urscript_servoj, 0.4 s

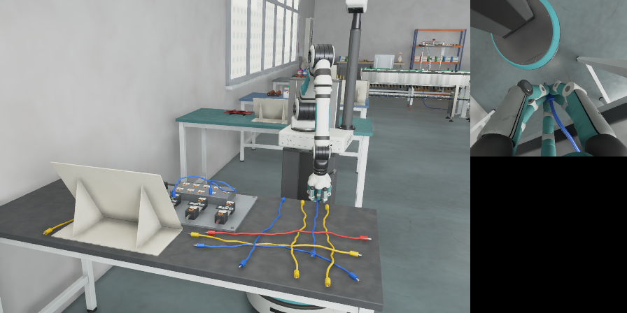R joints -26 35 133 8 24 9, 334 150 797, -20 -3 -98, 97 15 -20, 11, tips 0 -12 144, 11 -3 146, 10 11 145, -9 11 146, -11 -3 146. Torso joints 698. Base. Camera 2000 491 1499, -87 -40 -29, -42 91 1
servoj([-0.4521, 0.6164, 2.3135, 0.1460, 0.4104, 0.1575])
rq_move(237)
set_thumb([0.000, -0.012, 0.144])
set_index([0.011, -0.003, 0.146])
set_middle([0.010, 0.011, 0.145])
set_ring([-0.009, 0.011, 0.146])
set_little([-0.011, -0.003, 0.146])
set_torso([0.698])
set_base([0.000, 0.000, 0.0000])

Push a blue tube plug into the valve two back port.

servoj([-0.4519, 0.5387, 2.3367, 0.1299, 0.4633, 0.1752])
rq_move(235)
set_thumb([0.000, 0.007, 0.131])
set_index([-0.021, 0.006, 0.118])
set_middle([-0.011, -0.013, 0.121])
set_ring([0.011, -0.015, 0.120])
set_little([0.021, 0.006, 0.118])
set_base([0.000, 0.000, -0.0001])
